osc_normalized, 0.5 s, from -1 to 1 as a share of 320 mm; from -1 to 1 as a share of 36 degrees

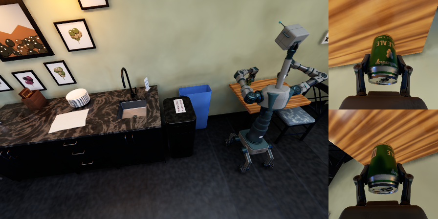R 397 -392 270, 28 -18 -94, 52 85 -1, 66. L 586 -132 136, 32 -14 -94, 39 92 0, 64. Base. Camera -1018 1181 1330, 74 -4 -67, -14 -99 -9

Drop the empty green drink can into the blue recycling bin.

[0.000, 0.000, 0.000, 0.000, 0.000, 0.000, -0.25, -0.231, 0.155, 0.172, 0.000, 0.000, 0.000, -0.25, 0.000, 0.000, 0.000]
